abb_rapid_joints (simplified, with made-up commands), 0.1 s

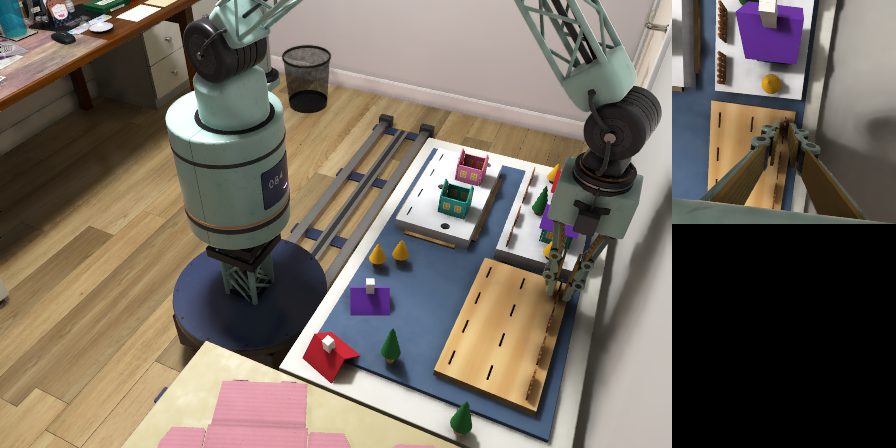R joints 12 45 91 0 43 -101, 858 -184 855, 0 0 -100, 100 -2 0, 16. Torso joints 51. Camera 808 -1013 1629, -33 68 -66, 90 44 0
MoveAbsJ [12.4,45.3,91.4,-0.3,43.4,-101.1], v10, fine, tool0;
g_MoveTo 16.2;
Set_torso [51.1];

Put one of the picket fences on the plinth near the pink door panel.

MoveAbsJ [12.4,45.4,91.5,-0.3,43.1,-101.1], v30, fine, tool0;
g_MoveTo 0.1;
